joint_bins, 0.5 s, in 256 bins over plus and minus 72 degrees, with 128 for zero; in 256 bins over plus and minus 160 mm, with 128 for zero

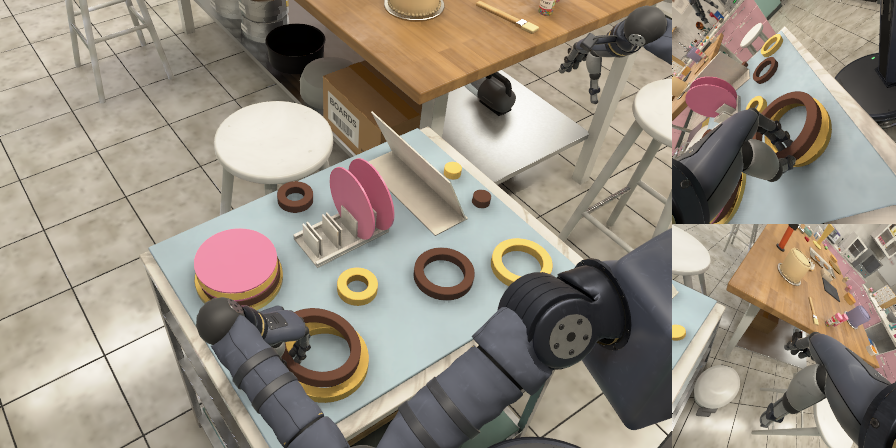R joints 85 43 -70 87 -120 79 -138, 660 -230 262, 0 0 -100, 100 0 0, 96, tips 15 -12 123, 21 106 124, 4 106 125, -13 107 122, -28 104 102. L joints -29 56 46 92 99 -100 -85, 297 535 87, 0 0 -100, -34 94 0, 10, tips 15 -34 124, 24 -58 125, 6 -60 125, -10 -41 57, -22 -42 51. Torso joints 685. Base. Camera -323 652 1128, 64 -21 -74, -31 -95 0

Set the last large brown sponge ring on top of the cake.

128 128 128 128 128 128 128 255 128 128 128 128 128 128 128 128 128 128 128 128 128 128 128 150 151 105 108 136 146 153 0 128 128 128 128 129 128 128 128 128 127 127 128 128 128 128 127 128 128 128
